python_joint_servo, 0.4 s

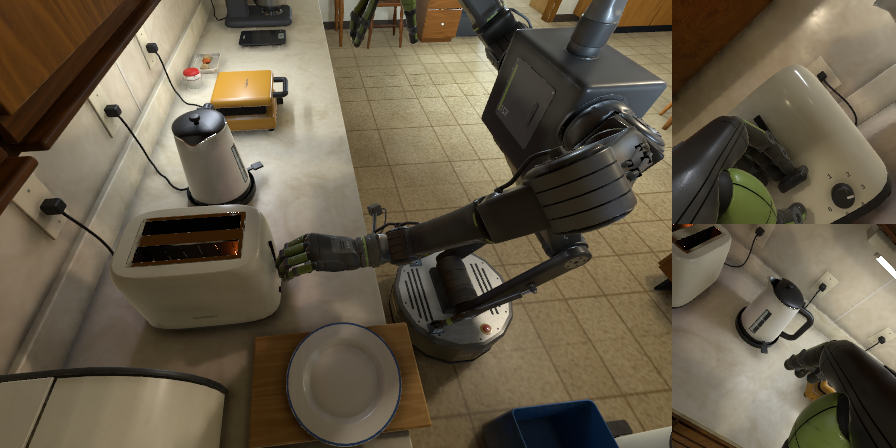R joints 133 27 -86 99 -83 96 -107, 424 -55 372, 0 0 -100, 100 0 0, 96, tips 15 -12 123, 21 106 124, 4 106 125, -13 107 122, -28 104 102. L joints -65 144 21 100 -19 -60 153, 648 285 83, 74 1 -67, -67 -2 -74, 29, tips 15 -25 124, 21 -68 125, 4 -69 125, -12 -69 121, -27 -71 109. Torso joints 430. Camera 599 645 636, -7 -64 -77, -99 10 1
right.servo_j([2.330, 0.463, -1.506, 1.725, -1.453, 1.669, -1.870])
right.gripper.move(0.096)
right.move_thumb(0.015, -0.012, 0.123)
right.move_index(0.021, 0.106, 0.124)
right.move_middle(0.004, 0.106, 0.125)
right.move_ring(-0.013, 0.107, 0.122)
right.move_little(-0.028, 0.104, 0.102)
left.servo_j([-1.139, 2.517, 0.366, 1.751, -0.332, -1.046, 2.670])
left.gripper.move(0.029)
left.move_thumb(0.015, -0.025, 0.124)
left.move_index(0.021, -0.068, 0.125)
left.move_middle(0.004, -0.069, 0.125)
left.move_ring(-0.012, -0.069, 0.121)
left.move_little(-0.027, -0.071, 0.109)
torso.move(0.430)

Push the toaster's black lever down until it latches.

right.servo_j([2.330, 0.463, -1.506, 1.726, -1.452, 1.669, -1.869])
left.servo_j([-1.087, 2.426, 0.429, 1.831, -0.315, -1.018, 2.550])
left.gripper.move(0.028)
left.move_index(0.020, -0.068, 0.126)
left.move_middle(0.004, -0.068, 0.125)
